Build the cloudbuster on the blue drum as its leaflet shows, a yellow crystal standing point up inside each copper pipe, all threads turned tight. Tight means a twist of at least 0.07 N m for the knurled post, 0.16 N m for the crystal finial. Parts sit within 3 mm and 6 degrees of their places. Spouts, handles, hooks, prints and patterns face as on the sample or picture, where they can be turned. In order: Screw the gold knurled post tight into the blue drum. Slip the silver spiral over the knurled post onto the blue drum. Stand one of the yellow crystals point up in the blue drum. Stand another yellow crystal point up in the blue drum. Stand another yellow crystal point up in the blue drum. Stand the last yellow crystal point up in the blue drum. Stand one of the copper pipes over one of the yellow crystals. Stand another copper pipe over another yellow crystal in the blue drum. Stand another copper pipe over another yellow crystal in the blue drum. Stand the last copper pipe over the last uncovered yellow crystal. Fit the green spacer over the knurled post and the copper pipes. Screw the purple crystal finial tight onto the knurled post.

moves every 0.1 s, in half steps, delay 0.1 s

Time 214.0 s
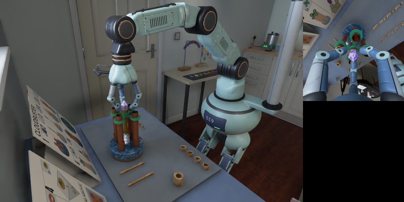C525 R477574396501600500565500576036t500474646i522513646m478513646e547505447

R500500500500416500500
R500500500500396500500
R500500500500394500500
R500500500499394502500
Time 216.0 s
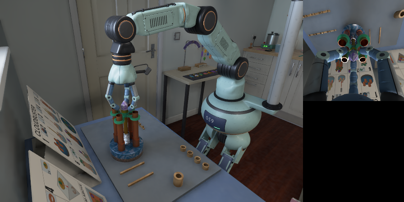C525 R477574396501600499499499400036t500474647i522513646m478513646e547505447

R500500500500392500500
R499500502500394500500
R499500502500394500500t500505500i496498500m504498500
R500500500499392502500
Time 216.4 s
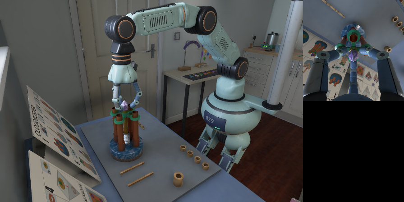C525 R477574396501600500572499430036t500474647i522513646m478513646e547505447

R500500500499400502500t500505500i496498500m504498500
R500500500502438501500t500505500i496497500m504497500
R500500500502478501500t500505500m504497500
Rt500505500i496497500m504497500
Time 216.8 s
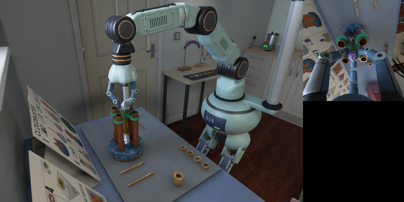C525 R477574396501600500598499481025t500480647i518510646m483510647e547505447

Rt500505500i496498500m504497500
Rt500500499i496498500m500500499
Rt500504498i496498498m505497497
Rt500510495i489493494m513492493
Rt500513495i487492492m516491492
R500500500
hold
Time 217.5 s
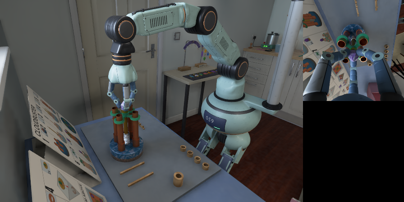C525 R477574396500600500598500480018t500484647i515508646m485509646e547505447

hold
R500502500
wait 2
R500502500498544499500m514491492
R500502500498588499500t500511494
R500502500501606498500t500513493i484493491m514489491
R502500501501608498500t500514493i481493490m515487490
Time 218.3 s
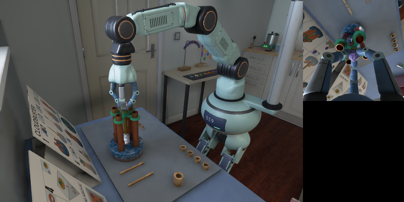C525 R477574396501600499582499443018t500484646i516507646m487510646e547505447

R502500501500608500500t500516492i478493488m516484489
R500500500500492500500i477494488
Ri476495488m513482490
R500500500500474500500
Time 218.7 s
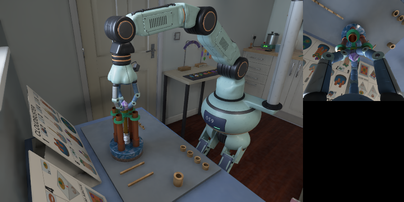C525 R477574396501600500562499422017t500484646i516507646m487509646e547506447

R500500500m516485489
hold
hold
R500500500500508500500
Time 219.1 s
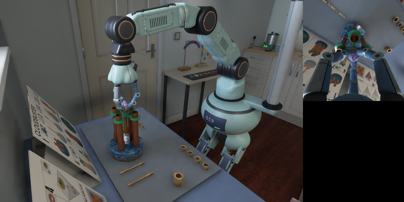C525 R477574396501600500564499423017t500484646i515508646m486509646e547505447

R500502500500518500500
R498502499500526500500
R498502499500530500500
R500502500500526500500
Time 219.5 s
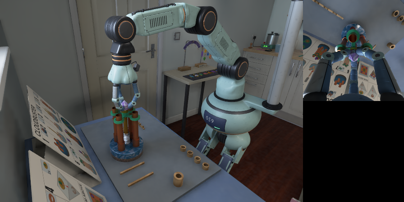C525 R477574396501600500553500415018t500484646i516506646m487510646e547505447

R500500500500498500500i477495488m514482489
hold
Ri476496488m513481489
hold
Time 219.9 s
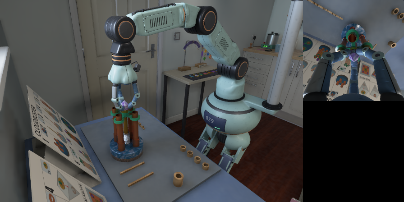C525 R477574396500600500552500414018t500484646i516506646m487510646e547505447

hold
Rt501514493i479493489m514485490
Rt500507497i490498496m506493496
Rt500499500i500501500m499500500
Rt500497500i502502500m498501500
Rt500496500i503502500m496502500
Rt500492500i506505500m492503500
Ri506506500m491502500
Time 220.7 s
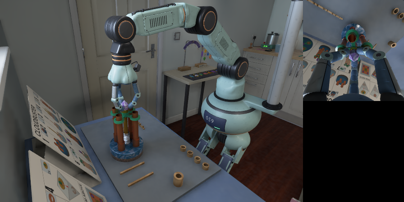C525 R477574396500600500551500414023t500481646i519508646m485512646e547505447

Ri503504500m494501500
hold
Rm499499500
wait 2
R500476500t500498500i501501500m498501500
